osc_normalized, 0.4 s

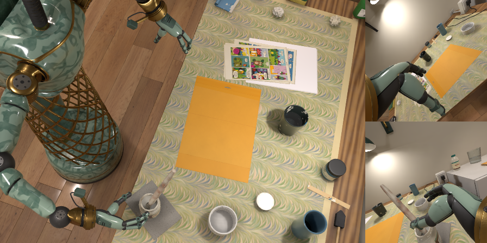R 492 -381 937, 48 82 -33, 87 -49 5, 62, tips 13 2 105, 18 77 106, 3 76 106. L 428 93 1045, 0 0 -100, -100 0 0, 81, tips 13 10 103, 18 -89 104, 3 -89 105. Camera 628 -582 1970, -8 43 -90, 95 31 6

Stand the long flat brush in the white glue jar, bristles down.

[-0.066, -0.120, 0.063, 0.000, 0.000, 0.000, -1.00, 0.002, -0.018, -0.005, 0.000, 0.020, -0.005, 0.000, 0.027, -0.003, 0.000, 0.001, 0.000, 0.000, 0.000, 0.000, -1.00, 0.000, 0.000, 0.000, 0.000, 0.000, 0.000, 0.000, 0.000, 0.000]
